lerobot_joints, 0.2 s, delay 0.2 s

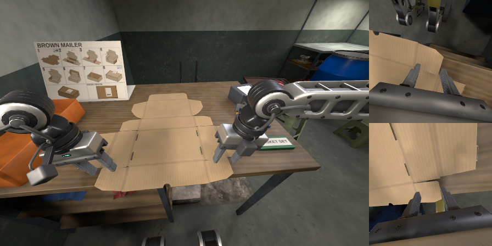R joints 99 57 -100 133 -85 75 -105, 319 -150 43, 0 18 -98, 1 -98 -18, 50. L joints 97 70 -98 133 -84 78 -118, 318 212 43, 0 -18 -98, 0 98 -18, 50. Torso joints 295. Base. Head -5 42. Camera 123 -7 375, 74 -7 -67, -9 -100 0
{"right_j1.pos": 99.0, "right_j2.pos": 56.8, "right_j3.pos": -100.0, "right_j4.pos": 132.7, "right_j5.pos": -85.1, "right_j6.pos": 74.8, "right_j7.pos": -105.4, "right_grip.pos": 46, "left_j1.pos": 97.1, "left_j2.pos": 70.2, "left_j3.pos": -98.0, "left_j4.pos": 133.1, "left_j5.pos": -84.2, "left_j6.pos": 78.4, "left_j7.pos": -117.9, "left_grip.pos": 46, "t1.pos": 295.3, "forward.pos": 0.0, "left.pos": 0.0, "turn_left.pos": 0.0, "pan.pos": -5.0, "tilt.pos": 42.0}

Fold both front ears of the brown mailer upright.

{"right_j1.pos": 95.5, "right_j2.pos": 55.0, "right_j3.pos": -101.9, "right_j4.pos": 132.2, "right_j5.pos": -90.2, "right_j6.pos": 72.6, "right_j7.pos": -103.4, "right_grip.pos": 46, "left_j1.pos": 93.4, "left_j2.pos": 68.5, "left_j3.pos": -99.7, "left_j4.pos": 132.8, "left_j5.pos": -89.1, "left_j6.pos": 75.6, "left_j7.pos": -116.4, "left_grip.pos": 46, "t1.pos": 295.5, "forward.pos": -0.1, "left.pos": -0.1, "turn_left.pos": 0.0, "pan.pos": -5.0, "tilt.pos": 41.9}
